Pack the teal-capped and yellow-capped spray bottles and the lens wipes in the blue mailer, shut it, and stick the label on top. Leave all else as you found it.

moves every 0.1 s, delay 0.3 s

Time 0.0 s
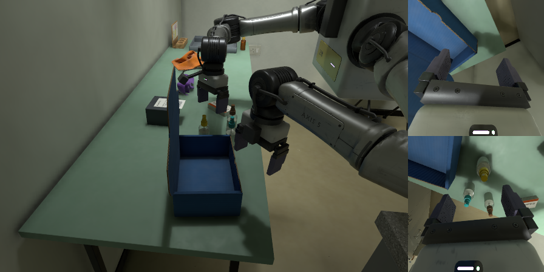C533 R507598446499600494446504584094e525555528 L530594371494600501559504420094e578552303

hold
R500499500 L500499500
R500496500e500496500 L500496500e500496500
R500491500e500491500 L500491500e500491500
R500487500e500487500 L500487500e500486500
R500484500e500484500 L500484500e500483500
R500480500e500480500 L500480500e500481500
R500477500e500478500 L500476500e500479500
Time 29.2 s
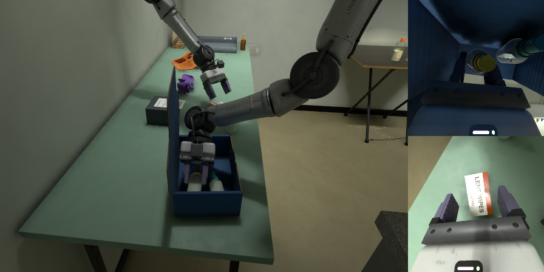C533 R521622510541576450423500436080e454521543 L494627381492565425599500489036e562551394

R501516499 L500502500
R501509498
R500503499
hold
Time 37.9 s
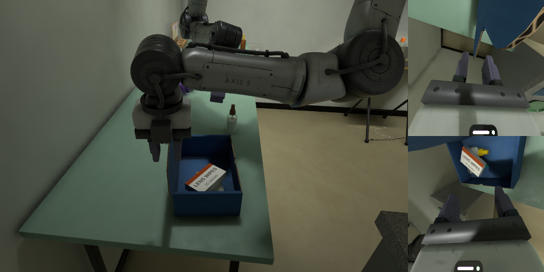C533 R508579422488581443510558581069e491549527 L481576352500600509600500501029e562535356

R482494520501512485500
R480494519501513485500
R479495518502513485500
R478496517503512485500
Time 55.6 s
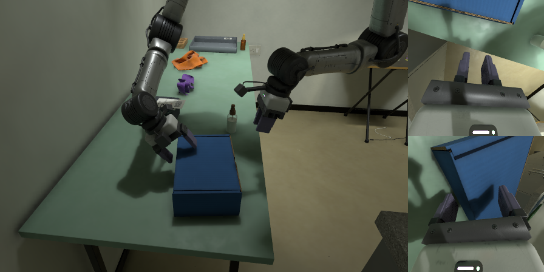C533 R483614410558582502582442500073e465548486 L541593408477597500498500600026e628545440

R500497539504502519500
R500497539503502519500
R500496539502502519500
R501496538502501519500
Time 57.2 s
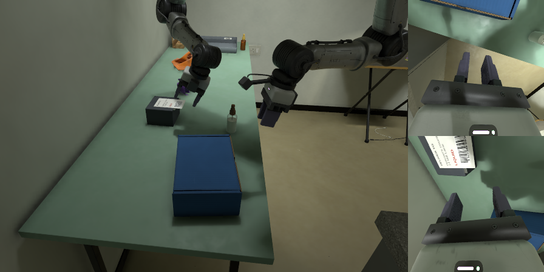C533 R485602473453587512587549489062e471537537 L543591408477597500498500600026e629545440

R496502521500501511500
R496501511500500506500
R498500504
hold
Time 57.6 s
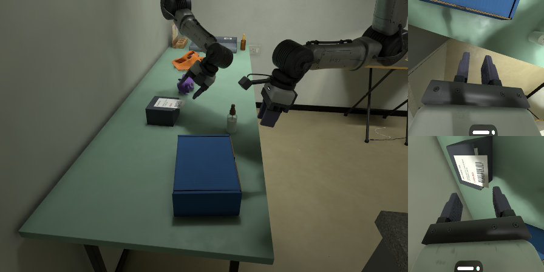C533 R485601486433573512572568488062e474534543 L543591408477597500498500600026e629545440

hold
hold
R499508499
R497515499
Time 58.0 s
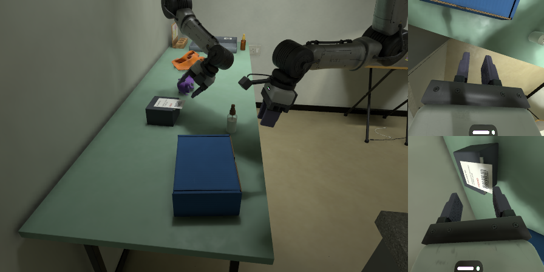C533 R484601488431571512570571488062e474534543 L543591408477597500498500600026e629545440

R489520501
R482521503
R481518503
R486514502
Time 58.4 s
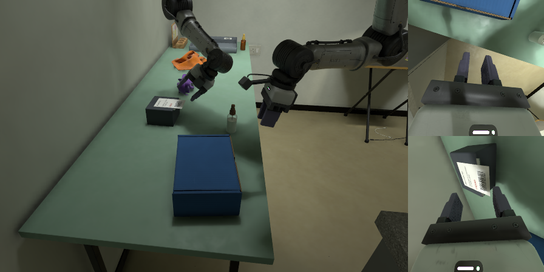C533 R482607488430571512570571488062e474535542 L543591408477597500498500600026e629545440

R493508501
hold
hold
hold
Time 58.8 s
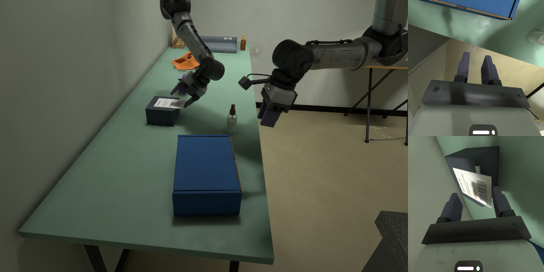C533 R476613489431571512570571488062e473534541 L543591408477597500498500600026e629545440

R500500500500500500460
R500500500500500500460
R500500500500500500460
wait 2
R499500500500500500460
R497500501500500501460
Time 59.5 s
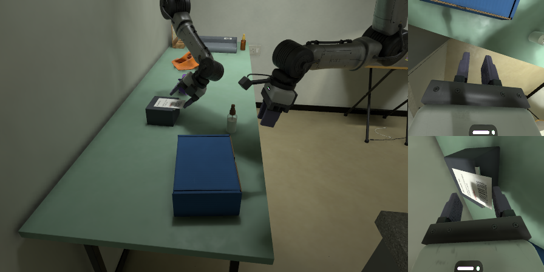C533 R476613489431571512570570488056e473534541 L543591408477597500498500600026e629545440

R494500501500500502462
hold
hold
R499500500500500500500
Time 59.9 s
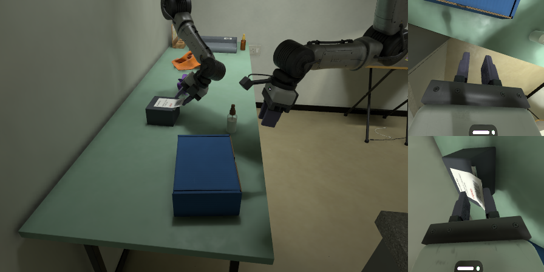C533 R478613489431572512571570488021e473535541 L543591408478597500498500600026e629545440

hold
hold
hold
hold
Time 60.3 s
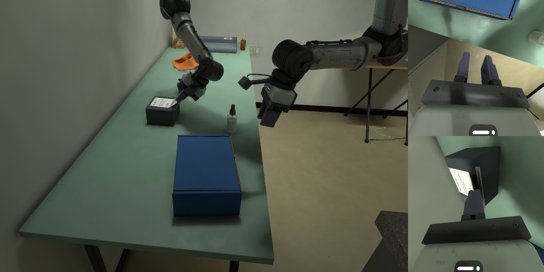C533 R475613489430571512570571488000e473534541 L543591408477597500498500600026e629545440

R502495500
R503488500
R503484500
R505481500e494494503
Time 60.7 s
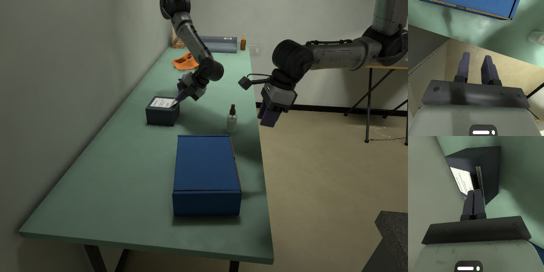C533 R476612489430570512569571488000e473534542 L543591408477597500498500600026e629545440

R505475499
R504470499
R504472500
R504479500
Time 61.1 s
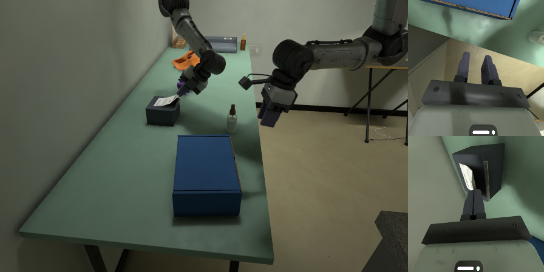C533 R477603489430571512570571488000e470532544 L543591408477597500498500600026e629545440

R502489499
hold
hold
R500500500
